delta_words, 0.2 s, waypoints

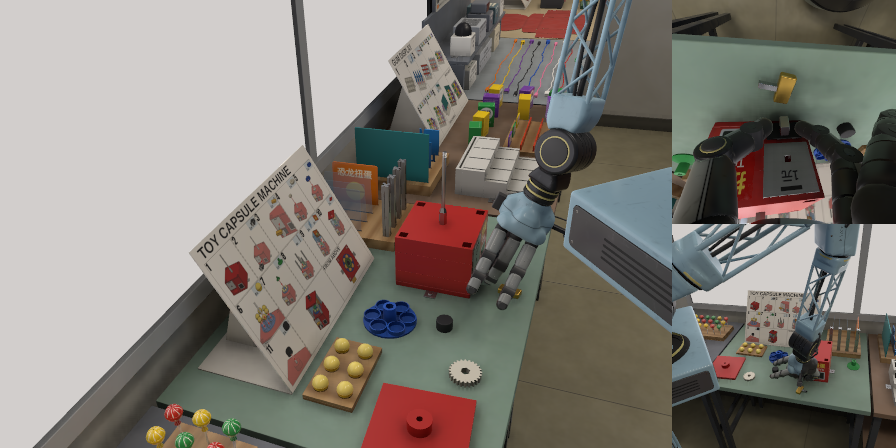R 268 732 996, -39 92 2, -35 -12 -93, 30, tips 0 -28 176, 30 122 159, 0 25 178, -30 124 157. Camera 785, -3 52 85, 100 7 0

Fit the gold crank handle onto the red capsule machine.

R right 5 up 9 near 1 tipaway 0 open 1t500500500i500503497m500501500r500500500
